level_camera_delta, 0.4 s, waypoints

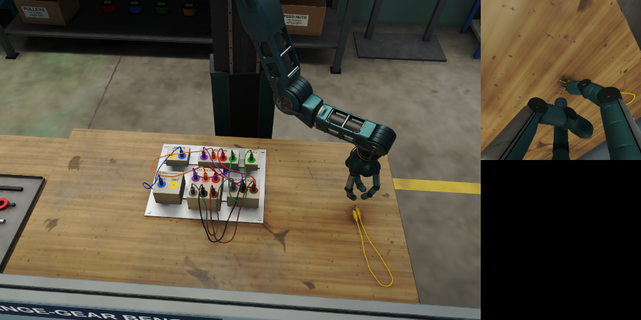R 361 975 666, 3 95 -30, 11 -30 -95, 26, tips 0 29 107, 15 9 152, -15 9 153. Base. Camera 1866, 0 77 63, 100 0 0

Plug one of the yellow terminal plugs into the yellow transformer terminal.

R500539497i500500500m500500500 B500500500
